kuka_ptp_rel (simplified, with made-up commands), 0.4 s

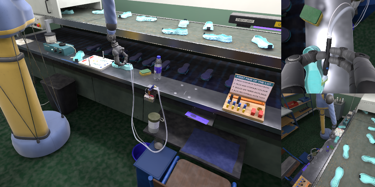R joints 17 101 -90 106 -20 -26 -51, 154 -893 837, -5 -37 -93, -80 57 -18, 6, tips 0 -16 158, 15 13 159, -15 12 160. Torso joints 914. Base. Camera -1419 -1101 1562, 83 3 -55, 4 -100 1

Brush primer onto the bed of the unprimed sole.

PTP_REL {A1 -1.85, A2 0.08, A3 -5.76, A4 -11.72, A5 8.55, A6 23.34, A7 6.13}
GRIP(0.0)
